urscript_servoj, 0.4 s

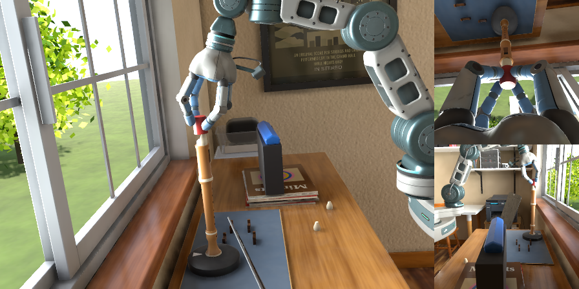R joints -40 37 19 62 2 79 -40, 672 124 368, 34 1 -94, 71 65 26, 26, tips 0 -20 156, 23 0 156, 0 25 156, -21 0 156. Torso joints 577. Base. Camera 524 1025 536, 13 -96 -24, -99 -11 -9
servoj([-0.6895, 0.6428, 0.3288, 1.0898, 0.0315, 1.3785, -0.6929])
rq_move(214)
set_thumb([0.000, -0.020, 0.156])
set_index([0.023, 0.000, 0.156])
set_middle([0.000, 0.025, 0.156])
set_ring([-0.021, 0.000, 0.156])
set_torso([0.577])
set_base([0.000, 0.000, 0.0000])

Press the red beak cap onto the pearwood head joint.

servoj([-0.6999, 0.6593, 0.3213, 1.1472, 0.0177, 1.3283, -0.6845])
rq_move(237)
set_thumb([0.000, 0.005, 0.141])
set_index([-0.019, 0.002, 0.124])
set_middle([0.001, -0.020, 0.123])
set_ring([0.019, 0.002, 0.126])
set_base([0.000, 0.000, 0.0001])
